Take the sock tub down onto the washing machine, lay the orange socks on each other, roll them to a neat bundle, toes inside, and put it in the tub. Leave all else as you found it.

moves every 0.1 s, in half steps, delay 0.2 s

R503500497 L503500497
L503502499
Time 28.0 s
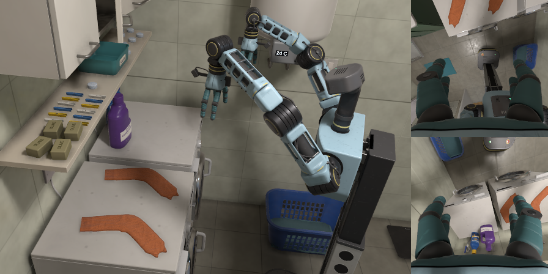C534 R559676654500600500464500407112t519434631i519566631m481566631r481434631e626657645 L520670546500600500536500593112t519566631i519434631m481434631r481566631e572652503

L499508502497494501500
R503498499 L495522507494488504500e490508503
L490540515490480509500e487512501
L484556524488472515500e481516499
L482572534488464521500e475520497
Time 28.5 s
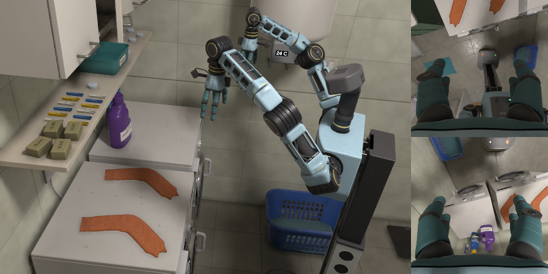C534 R559676654500600500464500407112t519434631i519566631m481566631r481434631e626657645 L520671547500600499534501594112t519566631i519434631m481434631r481566631e572652503

L483586545494460528500e469526490
L484604556506462528500e460536476
L496628559528470515500e451548449
L516648547555480485500e442566411
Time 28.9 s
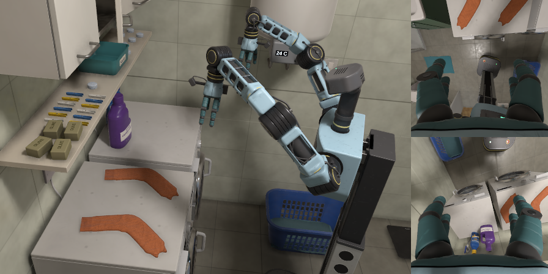C534 R559676655500600500464500407112t519434631i519566631m481566631r481434631e626657645 L516683553489599490512511599112t519566631i519434631m481434631r481566631e568655502

L540654524577488451500e447582376
L559636504594490425500e462596354
L566604489605482412500e485604346
L559566482612466411500e507612346
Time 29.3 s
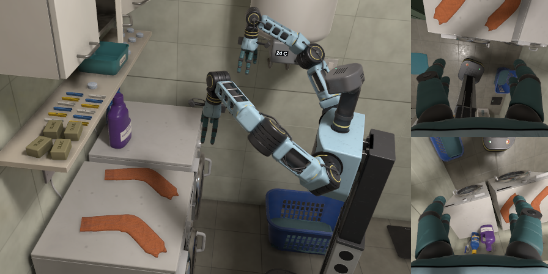C534 R559676655500600500464500407112t519434631i519566631m481566631r481434631e626657645 L518708563494599514497486599112t519566631i519434631m481434631r481566631e559665489

L535536475611446413500e531618349
L506520462604428416500e552618361
L479520443590412417500e572614376
L459530424575404418500e590604389
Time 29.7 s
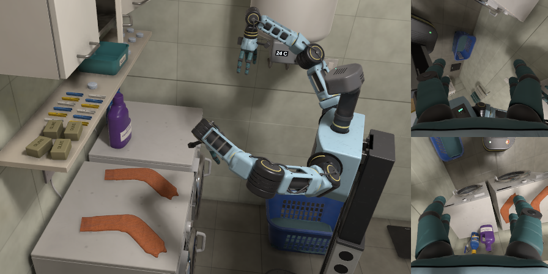C534 R559676654500600500464500407112t519434631i519566631m481566631r481434631e626657645 L528722562529563572462439569112t519566631i519434631m481434631r481566631e559684461

L452550408558402417500e601594406
L460570399542406420500e607580424
L477586401529416421500e607566441
L494592410518430426500
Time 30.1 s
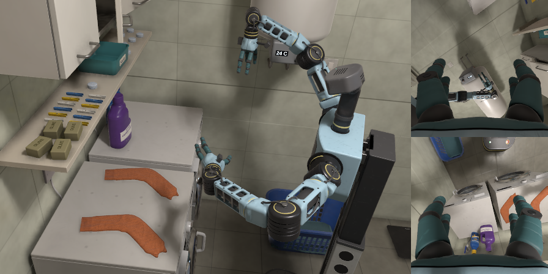C534 R559676654500600500464500407112t519434631i519566631m481566631r481434631e626657645 L524725553504515599416447511112t519566631i519434631m481434631r481566631e574702441

L510590425513444434500
L520578439507456445500
L523562457504468457500
L521542474503480469500
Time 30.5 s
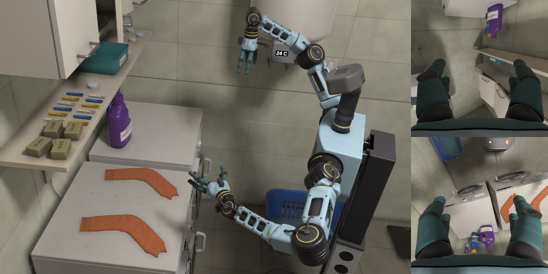C534 R559676654500600500464500407112t519434631i519566631m481566631r481434631e626657645 L518741534456508589410498456112t519566631i519434631m481434631r481566631e593713432

L514522486502490484500
hold
hold
hold
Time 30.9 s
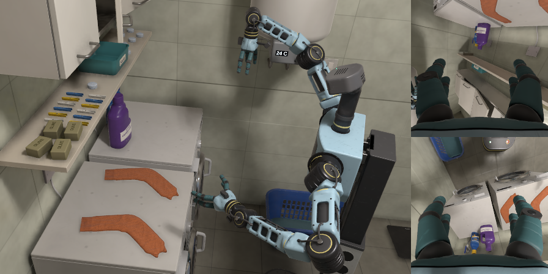C534 R559676654500600500464500407112t519434631i519566631m481566631r481434631e626657645 L522750528445516582420518443112t519566631i519434631m481434631r481566631e602717430

hold
L504498501500500500500
hold
L501500498499500497500
L493510491494496493500
L478528479487490484500
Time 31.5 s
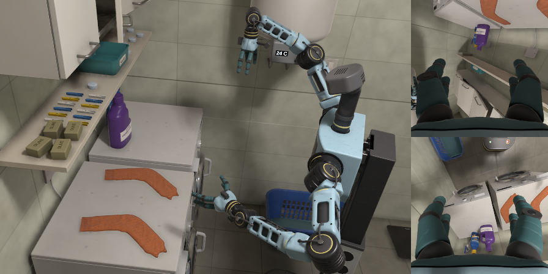C534 R559676654500600500464500407112t519434631i519566631m481566631r481434631e626657645 L522751528445517582420519442112t519566631i519434631m481434631r481566631e602717430

L461550463477480470500
L448570447470470456500
L440584434464460445500
L443590426461450435500
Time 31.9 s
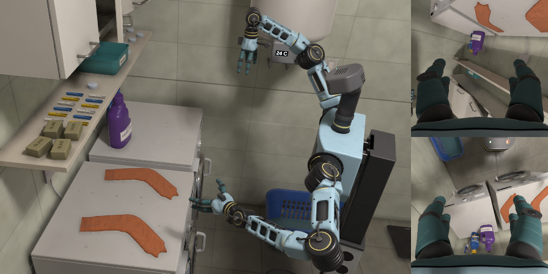C534 R559676654500600500464500407112t519434631i519566631m481566631r481434631e626657645 L518756524442527577426522437112t519566631i519434631m481434631r481566631e600714430

L454588426463442430500
L472584433464436426500
L494578444469432426500e423500537
Re495502496 L517572455471432426500e429522539
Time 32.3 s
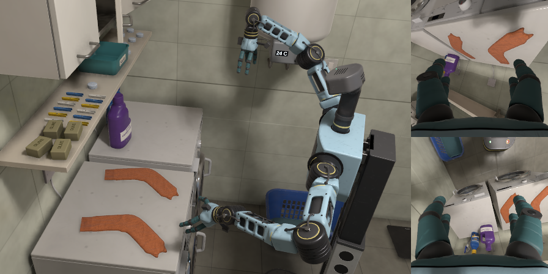C534 R559676654500600500464500407112t519434631i519566631m481566631r481434631e626657645 L508772512442563551456528415112t519566631i519434631m481434631r481566631e590709433

L538562468475432428500e442538538
L559558476479434427500e451554539
L571550483481438433500e463558533
L567534488487452446500e477550525
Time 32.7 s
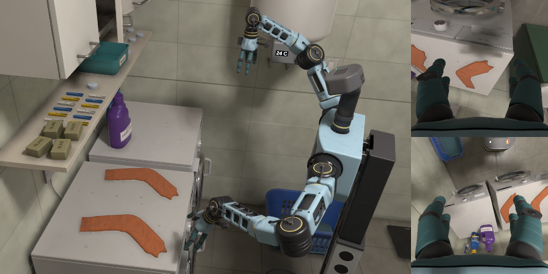C534 R559676654500600500464500407112t519434631i519566631m481566631r481434631e626657644 L508785502461590519502522402112t519566631i519434631m481434631r481566631e578711438

L555520491490466460500e486538518
L536510495493478474500e493528512
L520504497
hold
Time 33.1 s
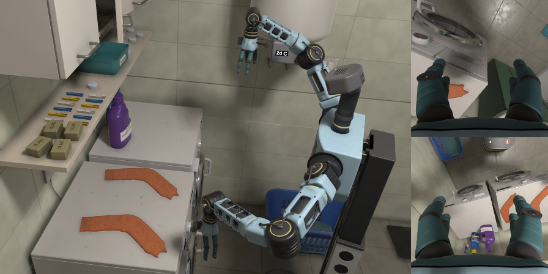C534 R559676654500600500464500407112t519434631i519566631m481566631r481434631e626657645 L520793499493600503538506408112t519566631i519434631m481434631r481566631e574719442

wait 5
L504498501
hold
hold
hold
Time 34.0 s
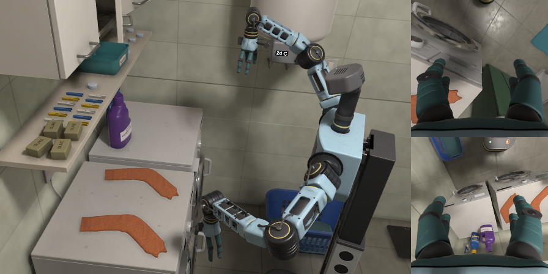C534 R559676654500600500464500407112t519434631i519566631m481566631r481434631e626657645 L522793499498600501543502410112t519566631i519434631m481434631r481566631e574721443

R503504499502496501500
R496520499507482498500e493510508
R485546494517454494500e487522516
R471572486530420490500e483536528
R459582478542388493500e481548538 L502498501
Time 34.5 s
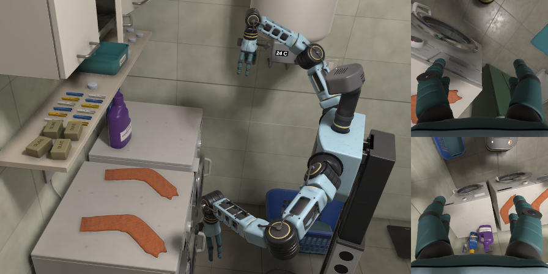C534 R558678654501600502470503405112t519434631i519566631m481566631r481434631e626657645 L522793499498600501543502410112t519566631i519434631m481434631r481566631e574721443

R451572470550370498500e484556545
R450546463555366507500e489558545
R455516461555376513500e495554541
R466494465550402515500e498546533
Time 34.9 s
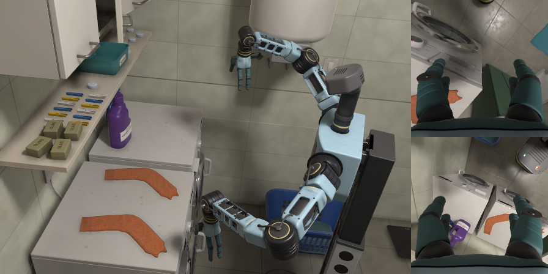C534 R550691651494596528536528411112t519434631i519566631m481566631r481434631e624665651 L522793499498600501543502410112t519566631i519434631m481434631r481566631e574721443

R479486477535434514500e498532523
R490488487520466508500e497520512
Re499508504
hold
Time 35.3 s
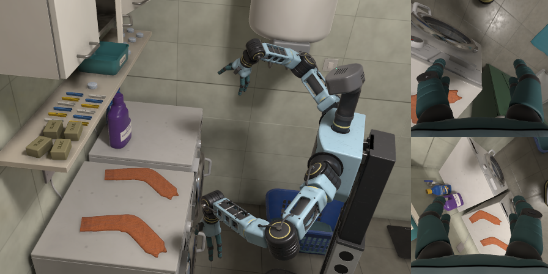C534 R544691645467584542572552454112t519434631i519566631m481566631r481434631e623673658 L523793499498600501543502410112t519566631i519434631m481434631r481566631e574721443

hold
hold
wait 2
R506500502
hold
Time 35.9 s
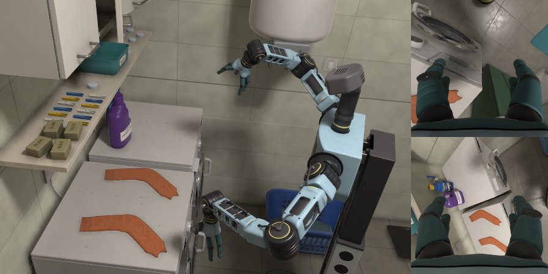C534 R543690645465583543573553457112t519434631i519566631m481566631r481434631e623673658 L522793499498600501543502410112t519566631i519434631m481434631r481566631e574721443

R506498500
R506498500
hold
hold
hold
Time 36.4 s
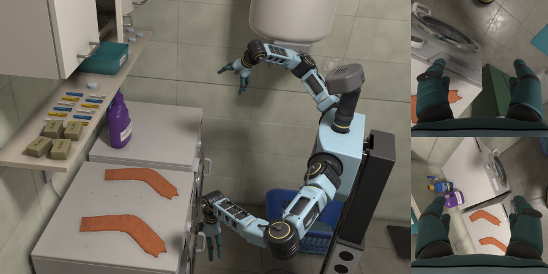C534 R544690645465583543573553457112t519434631i519566631m481566631r481434631e624673658 L522793499498600501543502410112t519566631i519434631m481434631r481566631e574721443

R502496501 L502496501
R502486501e498486499 L502484501e497488503
R504468501e500470500 L502468501e497470503
R504450500e498454499 L503450499e497456501
R504438500e497446497 L504436500e499448502
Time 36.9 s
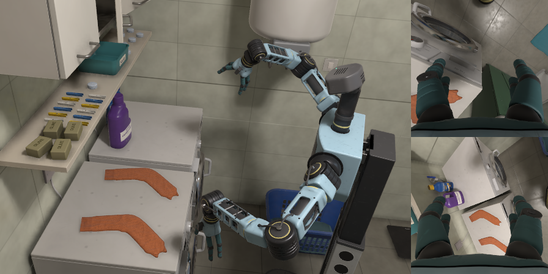C534 R543690645465583543573553457112t519434631i519566631m481566631r481434631e623673658 L522793499498600501543502410112t519566631i519434631m481434631r481566631e574720443

R504436500e497442497 L504434500e497446501
R504440501e499444497 L502440501e497446503
R504448501e500448500 L502446501e497450503
R501450503e498450499 L502448501e497452503
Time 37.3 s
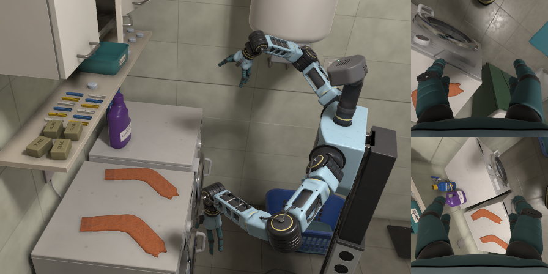C534 R544680645465583543573553457112t519434631i519566631m481566631r481434631e623664658 L523783499498600501543502410112t519566631i519434631m481434631r481566631e574711443

R504452501e499452502 L502452501e497454503
R504462501e500456504 L502462501e496456505
hold
hold
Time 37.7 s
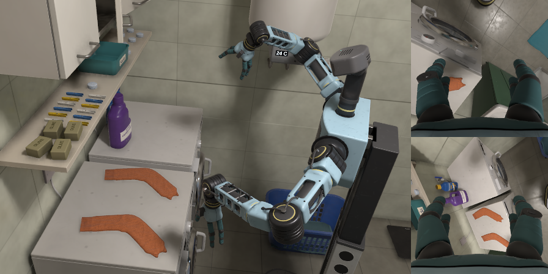C534 R544672645465583543573553457112t519434631i519566631m481566631r481434631e623654658 L522774499498600501543502410112t519566631i519434631m481434631r481566631e574702443

hold
L502496501
hold
hold
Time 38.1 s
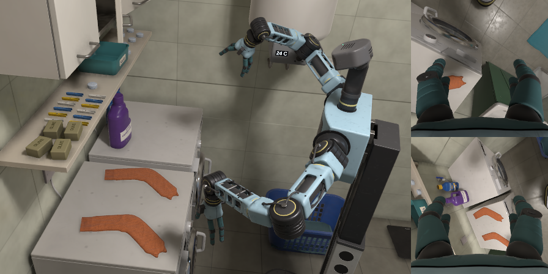C534 R544668645465583543573553457112t519434631i519566631m481566631r481434631e624651658 L522771499498600501543502410112t519566631i519434631m481434631r481566631e574698443

hold
B504499502
B511496506
B520494510
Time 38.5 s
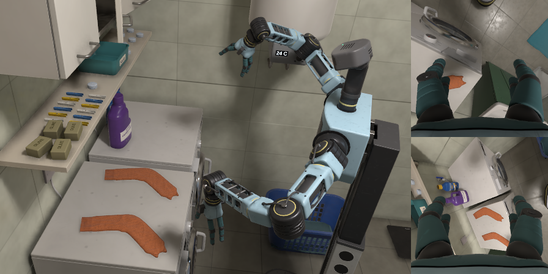C534 R544668645465583543573553457112t519434631i519566631m481566631r481434631e624651658 L522771499498600501543502410112t519566631i519434631m481434631r481566631e574698443

B527491514
B534489517
L499500504 B540488520
B545487522
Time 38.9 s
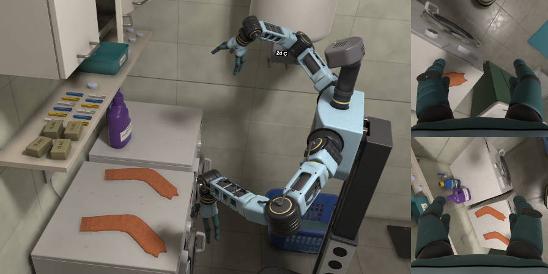C534 R533668647464583542575553460112t519434631i519566631m481566631r481434631e614651662 L516771501498600501546502411112t519566631i519434631m481434631r481566631e570698446

B549485525
B552484526
B553484527
B553484527
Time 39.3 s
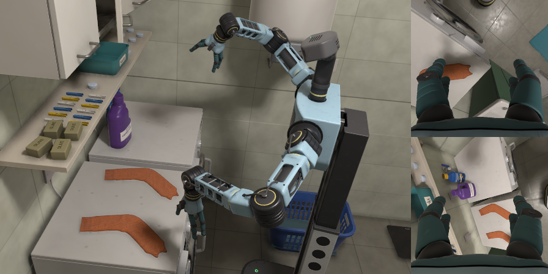C534 R508668652461583539577553465112t519434631i519566631m481566631r481434631e590651672 L503771504498600501552502415112t519566631i519434631m481434631r481566631e561698453

B553484527
B551485526
B548486524
B543487522
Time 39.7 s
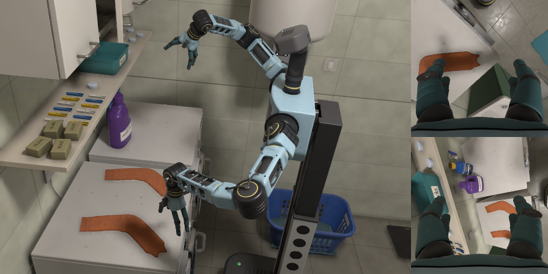C534 R480668654458583536580553472112t519434631i519566631m481566631r481434631e560651681 L487771507498600501559502419112t519566631i519434631m481434631r481566631e549698460

B537488519
B531490516
B524493512
B517495508
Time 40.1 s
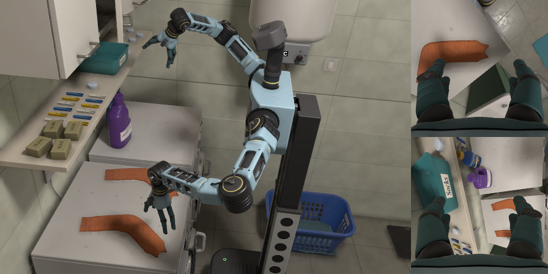C534 R458668655456583533582553477112t519434631i519566631m481566631r481434631e535651687 L474771508498600501564502423112t519566631i519434631m481434631r481566631e540698466

B509497504
hold
hold
hold
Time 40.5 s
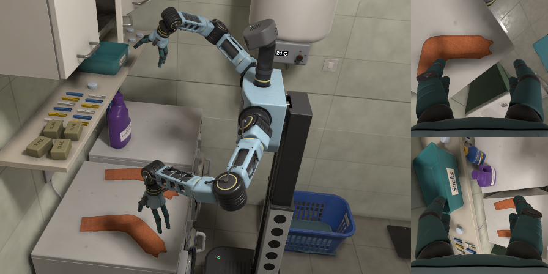C534 R450668654455583532582553479112t519434631i519566631m481566631r481434631e525651689 L470771508498600501566502425112t519566631i519434631m481434631r481566631e535698468

hold
hold
hold
hold
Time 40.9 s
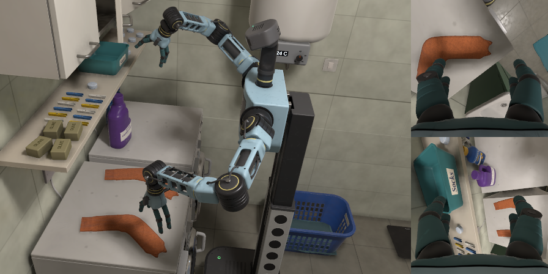C534 R452668654455583532582553479112t519434631i519566631m481566631r481434631e525651689 L471771508498600501566502425112t519566631i519434631m481434631r481566631e535698468

hold
hold
R496500509499498502500t500512500i500488500m500488500r500512500 L504508501t500488500i500512500m500512500r500488500
R484502519498494506500 L503522503
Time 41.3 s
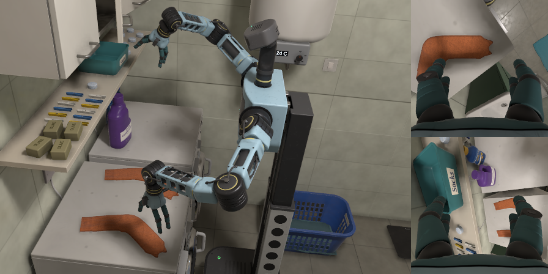C534 R451668654455583532582553479112t519434631i519566631m481566631r481434631e524651689 L470771508498600501566502425112t519566631i519434631m481434631r481566631e535698468

R465506534494488510500t500511500i500489500m500489500r500511500 L502544505500498500500t500489500i500511500m500511500r500489500
R451508548492484514500t500510499i500490499m500490499r500510499 L502560505498496499500t500489499i500510499m500510499r500490499
R440508560489480517500t500511500i500489500m500489500r500511500 L504576506499496497500t500489500i500511500m500511500r500489500
R433510566488478519500t500511500i500489500m500489500r500511500 L506584507499496497500t500489500i500511500m500511500r500489500
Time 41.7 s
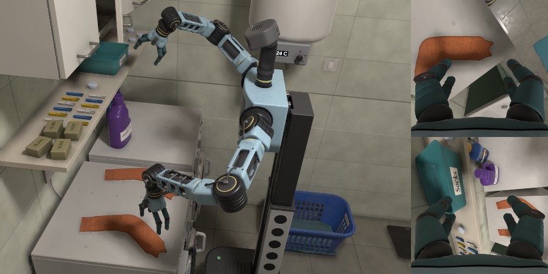C534 R447669658450582528581555481092t519446631i519554632m481554632r481446632e525652691 L470776508498600501566502425092t519554631i519446631m481446631r481554631e534700468

R433508566490478520500t500512500i500489500m500489500r500511500 L506586507t500488500i500512500m500512500r500488500
R438508560490480520500t500512500i500489500m500489500r500511500 L506578507500496500500t500488500i500511500m500511500r500489500
R454506546492484516500t500511500i500489500m500489500r500511500 L505560504t500488500i500511500m500511500r500489500
R468504533495490513500t500505500i500490500m500490500r500510500 L504542501t500488500i500512500m500512500r500488500
